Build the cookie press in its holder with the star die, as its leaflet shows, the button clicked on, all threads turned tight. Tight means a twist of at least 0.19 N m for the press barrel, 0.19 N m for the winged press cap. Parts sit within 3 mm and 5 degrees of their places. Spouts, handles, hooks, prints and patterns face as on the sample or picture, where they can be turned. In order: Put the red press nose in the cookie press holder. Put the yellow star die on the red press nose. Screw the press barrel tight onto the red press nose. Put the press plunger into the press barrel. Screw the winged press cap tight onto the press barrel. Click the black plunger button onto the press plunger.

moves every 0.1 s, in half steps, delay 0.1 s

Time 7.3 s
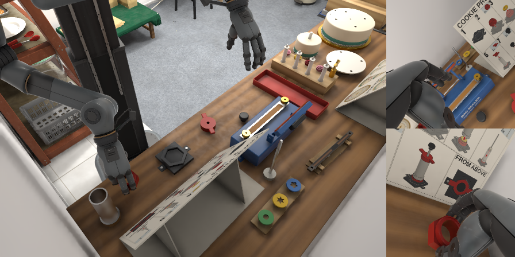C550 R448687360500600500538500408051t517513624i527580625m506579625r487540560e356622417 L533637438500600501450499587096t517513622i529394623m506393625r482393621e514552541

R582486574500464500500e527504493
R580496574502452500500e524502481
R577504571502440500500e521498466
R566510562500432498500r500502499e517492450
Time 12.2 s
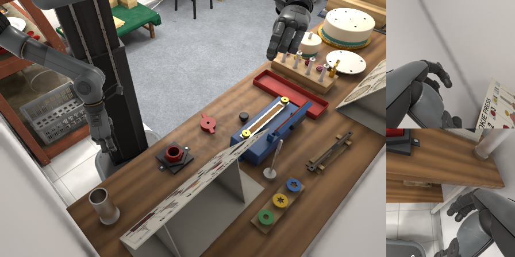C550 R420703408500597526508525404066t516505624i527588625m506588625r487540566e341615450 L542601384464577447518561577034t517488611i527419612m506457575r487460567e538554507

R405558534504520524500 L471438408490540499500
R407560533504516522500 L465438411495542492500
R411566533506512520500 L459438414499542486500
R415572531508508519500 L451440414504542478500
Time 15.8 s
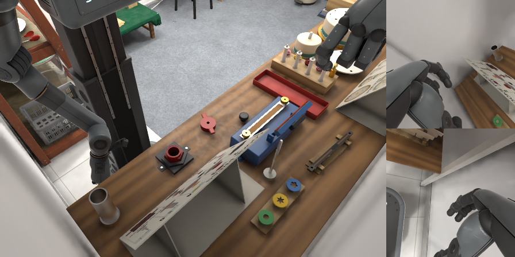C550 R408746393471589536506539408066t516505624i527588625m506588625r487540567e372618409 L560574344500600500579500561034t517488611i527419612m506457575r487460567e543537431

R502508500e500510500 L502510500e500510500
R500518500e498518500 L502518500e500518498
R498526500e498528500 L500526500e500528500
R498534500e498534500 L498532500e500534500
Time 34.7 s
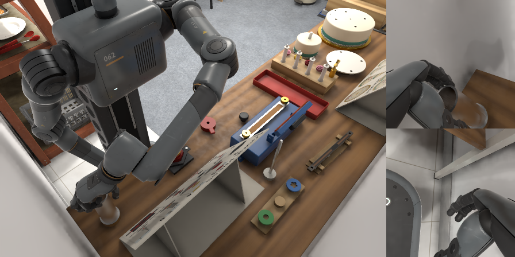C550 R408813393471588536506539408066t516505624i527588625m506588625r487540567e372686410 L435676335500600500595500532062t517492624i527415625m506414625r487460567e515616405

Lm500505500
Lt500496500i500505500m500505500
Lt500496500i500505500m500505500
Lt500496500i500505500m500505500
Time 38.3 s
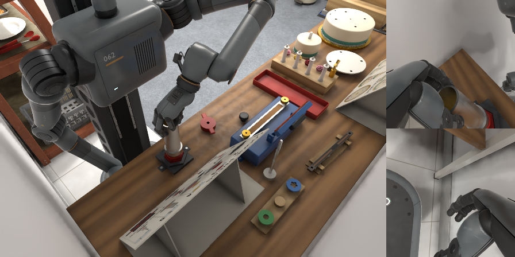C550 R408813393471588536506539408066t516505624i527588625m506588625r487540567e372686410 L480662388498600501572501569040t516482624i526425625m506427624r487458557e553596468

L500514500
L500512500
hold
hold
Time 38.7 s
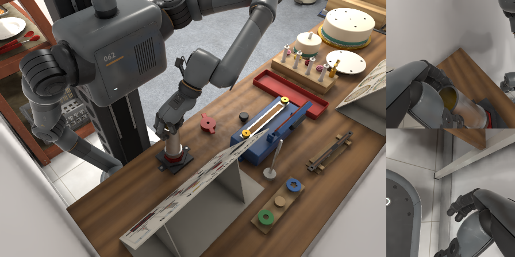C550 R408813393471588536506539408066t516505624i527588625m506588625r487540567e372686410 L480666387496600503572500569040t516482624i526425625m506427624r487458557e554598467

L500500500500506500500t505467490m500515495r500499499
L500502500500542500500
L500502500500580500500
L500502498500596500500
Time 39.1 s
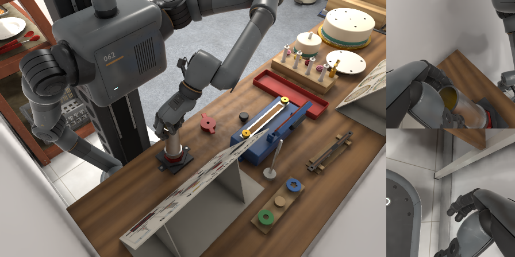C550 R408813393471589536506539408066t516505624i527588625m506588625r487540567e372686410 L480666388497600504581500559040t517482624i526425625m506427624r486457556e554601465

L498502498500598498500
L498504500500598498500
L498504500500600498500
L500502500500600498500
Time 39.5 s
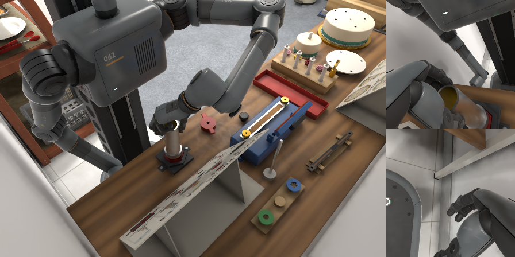C550 R408813393471588536506539408066t516505624i527588625m506588625r487540567e372686410 L480666387500600504599501489040t518482623i526425625m506427624r486457556e552610449

L500502502502598498500
L500504502500598496500
L500504502500600496500
L500504502500600496500t502468491i498519495
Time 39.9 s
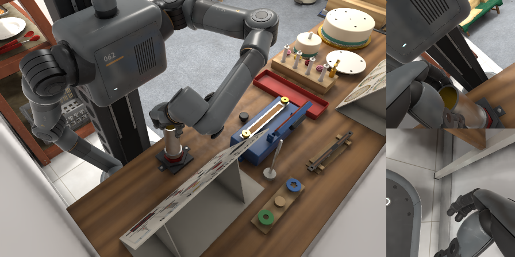C550 R408813393471588536506539408066t516505624i527588625m506588625r487540567e372686410 L480666388502600503565500424040t518482623i526425625m506427624r486457556e544611431

L500502500500598498500
L502502500500598498500
L502504502498598498500
L500504502498598498500
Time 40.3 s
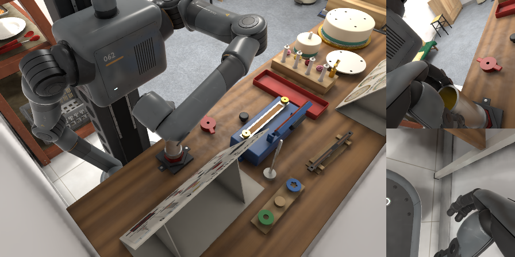C550 R408813393471588536506539408066t516505624i527588625m506588625r487540567e372686410 L480666388504600500495500400040t517482624i526425625m506427624r486457556e534608420

L502502502498598498500
L504502500498598498500
L502502500500598498500
L502502500500598498500
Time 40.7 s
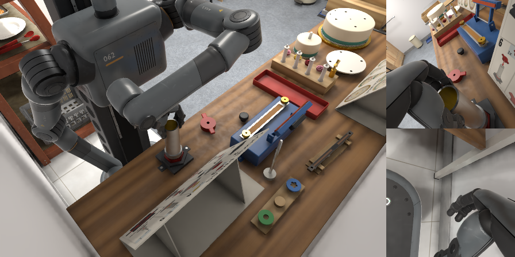C550 R408813393471588536506539408066t516505624i527588625m506588625r487540567e372686410 L480666388503600496428499430040t517482624i526425625m506427624r486457556e529602416

L502502500500598500500
L504502500500598500500
L504502500500598500500
L502502500500598498500
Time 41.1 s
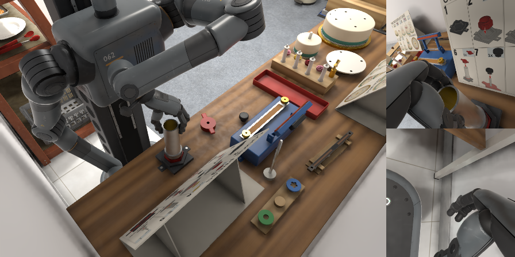C550 R408813393471589536506539408066t516505624i527588625m506588625r487540567e372686410 L480666388500600495400500498040t517482624i526425625m506427624r486457556e531594420

L502502500500598498500
L502502498500598500500
L504502498500586500500
L504502500500570500500
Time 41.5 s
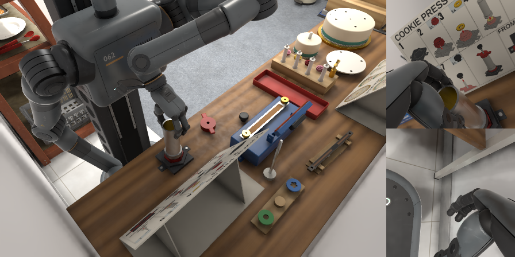C550 R408813393471589536506539408066t516505624i527588625m506588625r487540567e372686410 L480666388497600496426500567040t517482624i526425625m506427624r486457556e541589436

L502502498500542500500
L500502498500516500500
hold
hold
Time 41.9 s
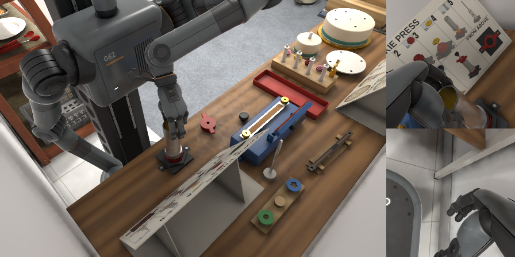C550 R408813393471589536506539408066t516505624i527588625m506588625r487540567e372686410 L480666388496600497454501589040t517482624i526425625m506427624r486457556e547589447

L502500500t502472493i499516497m500512497
L502498500t501488498i500507499m500505499
L500498498500496500500t500501500i500499500m500499500
L500500498498490500500
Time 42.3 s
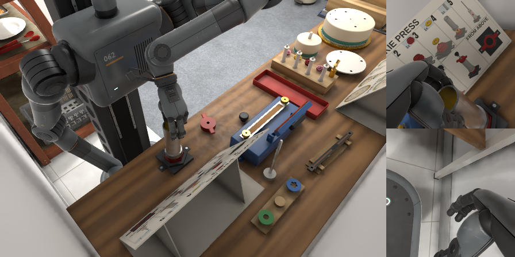C550 R408813393471588536506539408066t516505624i527588625m506588625r487540567e372686410 L480666388496600497454500589041t517483624i526425625m506426625r486457556e547589447

L500500500498474500500t500501500i500498500m500498500
L500500502500456500500t500501500i500498500m500498500
L498500500500430500500t501504500i500496500m500496500r500500501
L498500498500408500500t501509500i501491500m500491500r500501505e440498405
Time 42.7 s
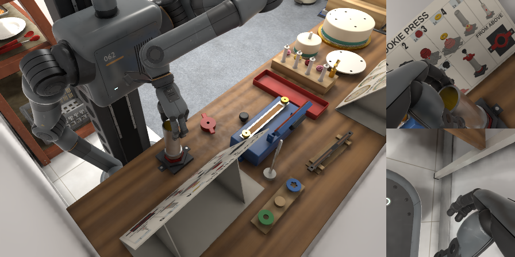C550 R408813393471588536506539408066t516505624i527588625m506588625r487540567e372686410 L480666388496600496437501578046t516485624i526423625m506424625r486457556e544589441

L496500498502398500500i501493500e421466415
L498500500502396500500t500504500i500496500r500501505e411442437
L498498502500394500500t499499500r500501505e419446456
L500498502500394500500r500501505e442474468
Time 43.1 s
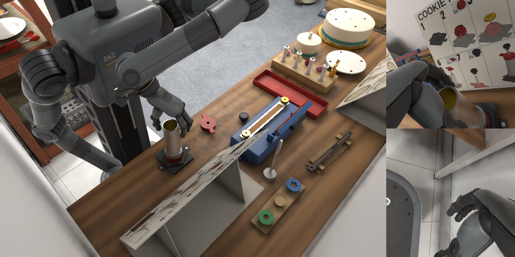C550 R408813393471588536506540408066t516505624i527588625m506588625r487540567e372686410 L480666387499600495401500515061t517493624i527415625m506416625r487458561e529583423

L500500500500394500500r500501504e461490476
L500502498500396500500t500499500
L500500496500396502500r500501501e503522490
L500500498500396502500
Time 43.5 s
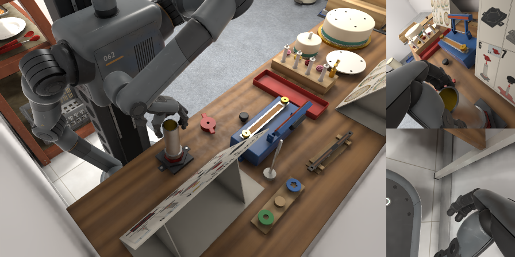C550 R408813393471588536506539408066t516505624i527588625m506588625r487540567e372685410 L480666388504600496421500439060t517491624i527415625m506415625r487459566e520580418

L502500500500396502500
L502500500500396502500
L500500500498396500500
L502500500498396500500
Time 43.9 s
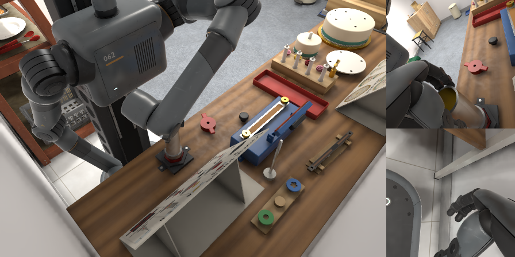C550 R408813393471588536506539408066t516505624i527588625m506588625r487540567e372686410 L480666387505600500490500401059t517491624i527415625m506415625r487460567e526586419

L502500500500396502500
L502500500500396502500
L500500502498396502500
L500500502498398502500
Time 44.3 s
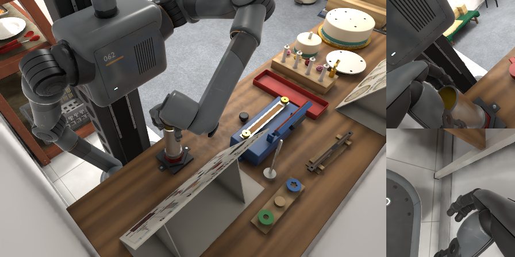C550 R408813393471588536506539408066t516505624i527588625m506588625r487540567e372686410 L480666387504600504564500424059t517491624i527415625m506415625r487460567e537589430

L500500502498398500500
L500500502498398500500
L500498502498412502500
L500498502498432502500
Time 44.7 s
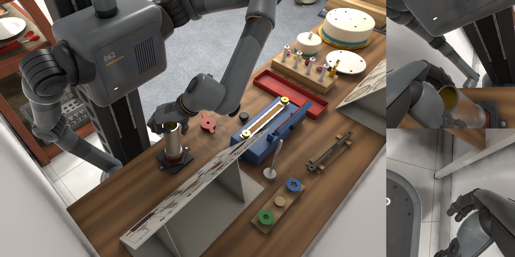C550 R408813393471588536506539408066t516505624i527588625m506588625r487540567e372686410 L480666387501600505600500492059t517491624i527415625m506415625r487460567e547587448

L500500500498452500500
L500500500500468500500
L500500500500484500500
hold
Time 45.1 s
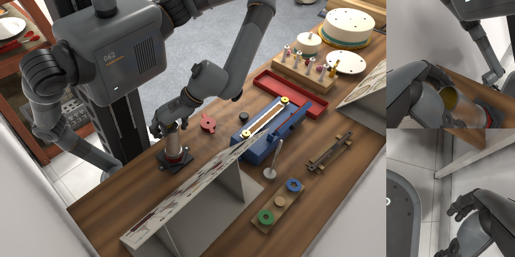C550 R408813393471588536506539408066t516505624i527588625m506588625r487540567e372686410 L480666387498600504595501532059t517491624i527415625m506415625r487460567e548584457

hold
Lt500497500i500502500m500503500
Lt500495500i500505500m500505500
Lm500505500
Lt500496500i500505500m500505500
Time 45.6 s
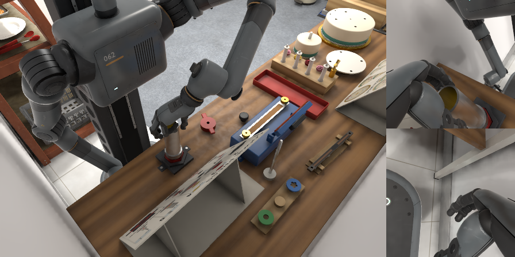C550 R408813393471588536506539408066t516505624i527588625m506588625r487540567e372686410 L480666387498600504594501534055t517489624i527417625m506418625r487460567e548584458

Lt500496500i500505500m500505500
Lt500496500i500505500m500505500
Lt500496500i500505500m500505500
Lt501500500i500501500m500501500
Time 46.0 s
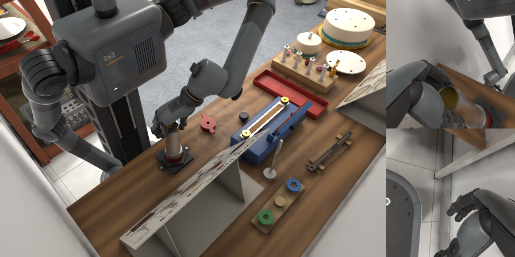C550 R408813393471588536506539408066t516505624i527588625m506588625r487540567e372686410 L480666387498600504594501534045t517485624i526423625m506424625r487460567e548584458

Lt501488498i500506499m500505498r500500499
L500502500t502475495i499511498m500511497r500500497
Lt503467491i499516497m500515495
L500502500r500500497
Lt503468491i499518496m500517495r500500497
Lr500500497
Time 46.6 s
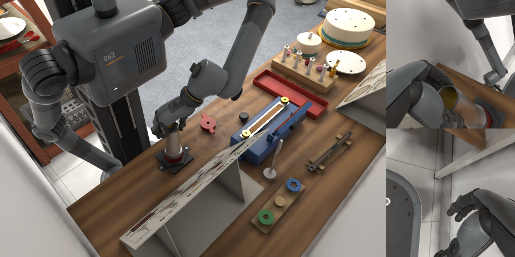C550 R408813393471588536506539408066t516505624i527588625m506588625r487540567e372686410 L480666387498600504594501534041t516482623i526424625m506425624r487460564e548584458

L500502500500508500500r500500497
L500502500500542500500t504468491r500500497
L498502500500580500500
L498502498500598500500r500499498
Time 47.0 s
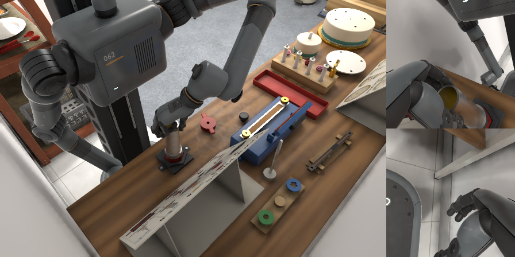C550 R408813393471589536506539408066t516505624i527588625m506588625r487540567e372686410 L480666388499600504598501521040t516482623i526424625m506426624r487460560e548586455

L498504498500602500500
L498502500500602498500
L498502502500602498500r500499499
L498502500502602498500
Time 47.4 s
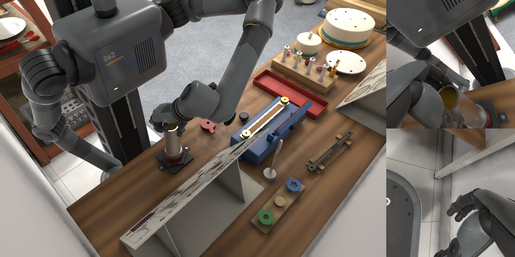C550 R408813393471588536506539408066t516505624i527588625m506588625r487540567e372686410 L480666387502600504586500448040t517482623i526424625m506426624r487459558e543591437

L500502500502602498500
L500502502500602498500m500516495r500499499
L498502502500600498500
L500502502500600498500
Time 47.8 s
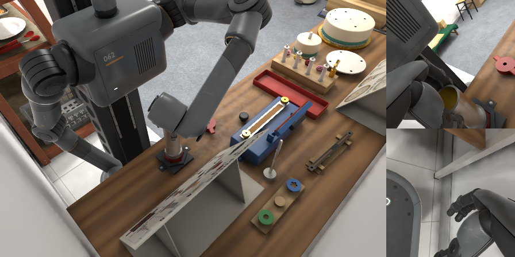C550 R408813393471588536506539408066t516505624i527588625m506588625r487540567e372686410 L480666388504600501525500403040t517482623i526424625m506426624r487458557e533592423

L500502502500600498500
L500502502500600498500
L500502502500600498500
L502502502500600498500
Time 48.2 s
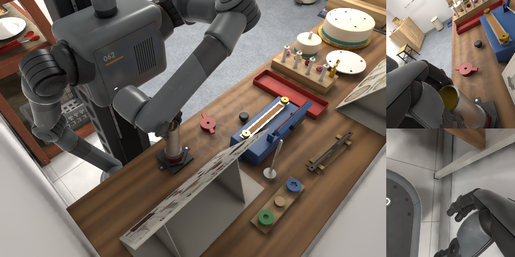C550 R408813393471588536506539408066t516505624i527588625m506588625r487540567e372686410 L479666388504600498451500413040t517482623i526424625m506426624r486457557e525588417

L502502500500600500500
L502502500500600500500
L502502500500600500500
L502502500500600498500
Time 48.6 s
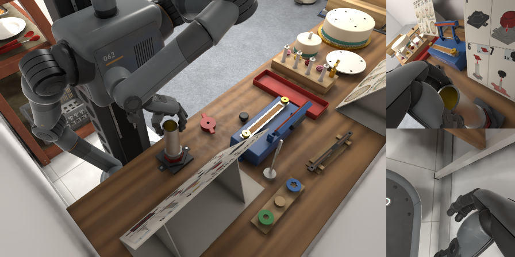C550 R408813393471588536506539408066t516505624i527588625m506588625r487540567e372686410 L480666388501600495404500472040t517482623i526424625m506426624r486457557e523582419

L502502500500600498500
L502502500502598500500
L504502500502598500500
L504502500500598500500
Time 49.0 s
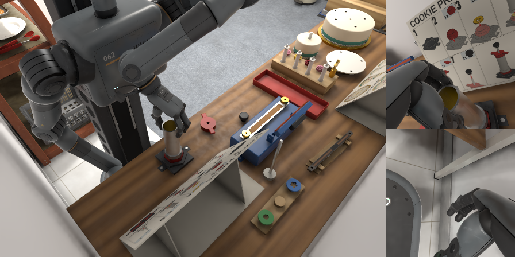C550 R408813393471589536506539408066t516505624i527588625m506588625r487540567e372686410 L480666388498600495411500546040t517482623i526424625m506426624r486457557e531577429

L502502500500586500500
L502500500500568500500
L500500498498540500500
L500500498498514500500
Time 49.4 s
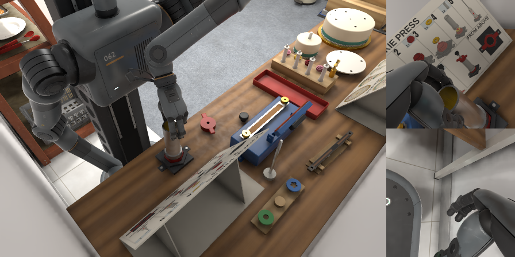C550 R408813393471588536506539408066t516505624i527588625m506588625r487540567e372686410 L480666388495600498457500590040t517482623i526424625m506426624r486457557e542578448

hold
hold
Lt501481496i499510498m500509497
L500500500500498500500t500498500i500501500m500501500
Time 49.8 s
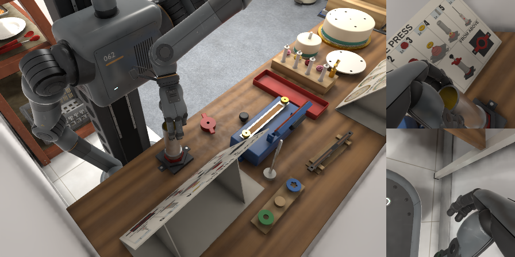C550 R408813393471588536506539408066t516505624i527588625m506588625r487540567e372686410 L480666388495600497463501593040t517482623i526424625m506426624r486457557e543579451

L500500500500496498500t500501500i500499500m500499500
L500500500500490498500t500501500i500498500m500499500e491492487
L500500500500476500500t500501500i500498500m500498500
L500502500500458500500t501502500i500497500m500498500
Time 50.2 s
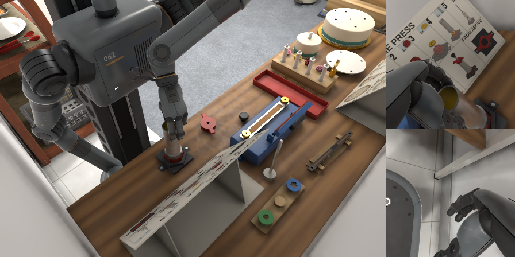C550 R408813393471588536506539408066t516505624i527588625m506588625r487540567e372686410 L480666388496600497457501590045t516485624i526422625m506424625r486457557e542578449

L498502500500432500500t501508500i501493500m500492500r500501503
L498500498498410500500i501493500m500492500r500501505e442500405
L498500498498400498500t500505500i500496500r500501505
L498500500500398498500t500501500r500501506
